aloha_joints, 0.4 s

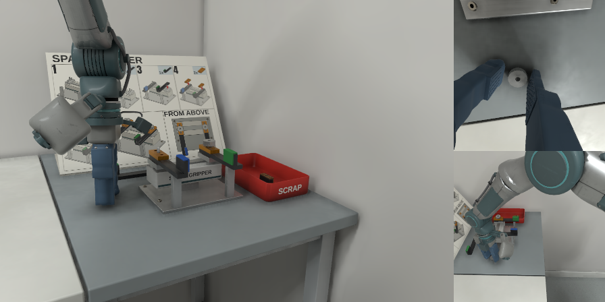R joints 21 65 72 -1 49 -97, 629 -237 17, -12 3 -99, -97 23 12, 35. Torso joints 301. Base. Camera -23 -195 280, 89 -38 -26, -39 -92 3
[0.370, 1.132, 1.260, -0.021, 0.863, -1.690, 0.39, 0.301, 0.000, 0.000, 0.000]

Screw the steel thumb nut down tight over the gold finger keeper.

[0.370, 1.144, 1.243, -0.021, 0.866, -1.690, 0.39, 0.301, 0.000, 0.000, 0.000]
